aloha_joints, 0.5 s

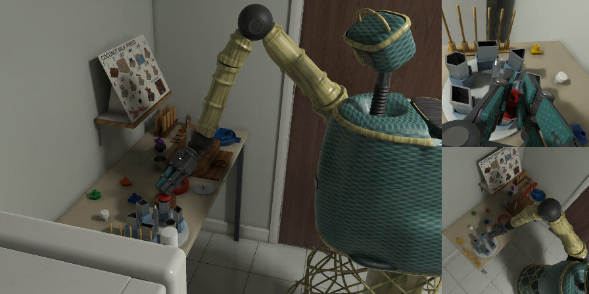R joints 139 -5 0 122 -58 47 -160, 735 -52 154, 53 62 -58, 76 -65 0, 15. Torso joints 581. Camera 427 1236 1005, 7 -89 -46, -100 -9 2
[2.426, -0.082, 0.005, 2.130, -1.019, 0.820, -2.793, 0.14, 0.581]

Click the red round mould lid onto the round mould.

[2.399, -0.084, -0.003, 2.132, -0.991, 0.854, -2.834, 0.08, 0.581]
